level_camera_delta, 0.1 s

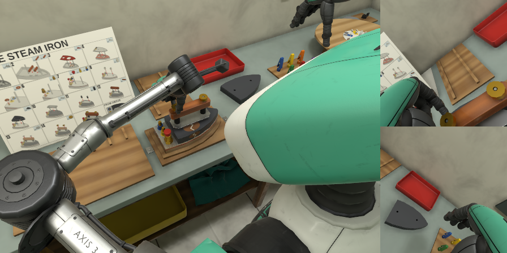R 318 351 651, 0 100 0, -45 0 89, 96, tips 15 -12 123, 21 106 124, 4 106 125, -13 107 122, -28 104 102. L -51 505 530, -1 100 5, 46 5 -89, 9, tips 14 -30 124, 16 -63 125, 6 -44 63, -10 -41 57, -22 -42 51. Base. Camera 655, -1 75 67, 100 2 0

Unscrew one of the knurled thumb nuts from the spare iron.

R500500500 L500499501500440501491t504483495i502516495m500499500r499499500l500500500 B500500500
